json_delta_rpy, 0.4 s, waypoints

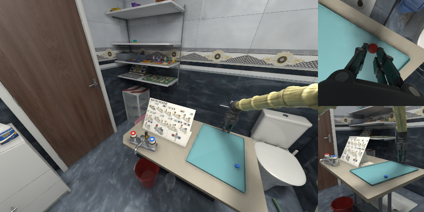R 816 -576 68, 2 0 -100, -36 -93 -1, 25. Base. Camera 141 -2 702, 86 0 -51, 0 -100 0

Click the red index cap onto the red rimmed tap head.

{"arm": {"position": {"x": -25.2, "y": 55.0, "z": 83.8}, "rotation": {"roll": -0.1, "pitch": 0.2, "yaw": 0.0}, "grip": 0.15}}
